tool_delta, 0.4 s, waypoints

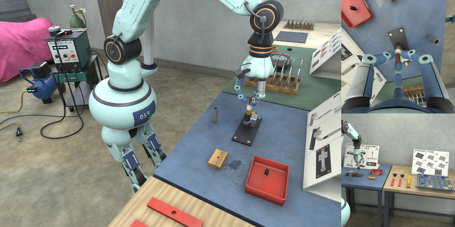R 249 355 603, -1 100 -1, -15 1 99, 18, tips 0 -17 147, 15 8 146, -14 9 146. Base. Camera 518, -2 55 83, 100 4 0

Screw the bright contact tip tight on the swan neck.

R500500500500500513487t500509500i494497500m505496500 B500500500
